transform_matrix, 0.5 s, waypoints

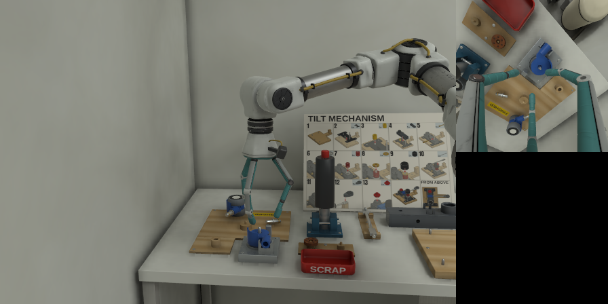R 574 -272 865, 2 1 -100, 83 55 2, 66, tips 0 -39 199, 35 20 199, -34 20 199. Base. Camera 64 679 1277, 52 -82 -23, -85 -52 -3
matrix: -0.555 0.832 0.019 0.574 0.832 0.555 0.007 -0.272 -0.004 0.020 -1.000 0.865; gripper: 0.066; thumb: 0.000 -0.039 0.199; index: 0.035 0.020 0.199; middle: -0.034 0.020 0.199
base: 0.000 0.000 0.000

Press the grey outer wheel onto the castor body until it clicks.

matrix: -0.955 0.297 0.004 0.610 0.297 0.955 0.000 -0.399 -0.003 0.001 -1.000 0.886; gripper: 0.068; thumb: 0.000 -0.040 0.200; index: 0.036 0.020 0.199; middle: -0.035 0.020 0.199
